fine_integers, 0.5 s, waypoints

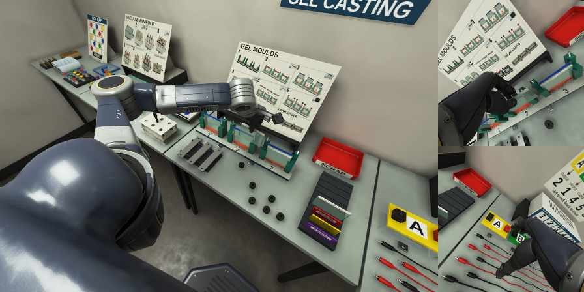R 453 -360 204, 0 0 -100, 100 0 0, 96, tips 15 -12 123, 21 106 124, 4 106 125, -13 107 122, -28 104 102. L 554 235 167, 3 8 -100, -100 0 -3, 0, tips 15 -41 124, 24 -53 125, 6 -53 125, -10 -42 57, -22 -41 52. Base. Head 37 49. Camera 96 47 617, 52 40 -75, 60 -80 0
45264,-35970,20441,22219,22201,-51,9600,1494,-1203,12307,2111,10565,12424,395,10633,12532,-1254,10668,12163,-2815,10436,10223,55404,23541,16661,-21732,21618,572,0,1502,-4109,12409,2373,-5334,12490,625,-5338,12522,-1026,-4204,5653,-2155,-4089,5150,0,0,0,6472,8505

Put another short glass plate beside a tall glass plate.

45221,-35933,20339,22093,22233,90,9600,1492,-1201,12307,2112,10562,12425,393,10631,12533,-1256,10666,12164,-2816,10434,10224,56391,28039,16440,-21745,21583,601,0,1610,-5326,11976,2236,-4753,12279,604,-4685,12124,-958,-4110,5752,-2090,-4040,5173,2,-5,1,6469,8503
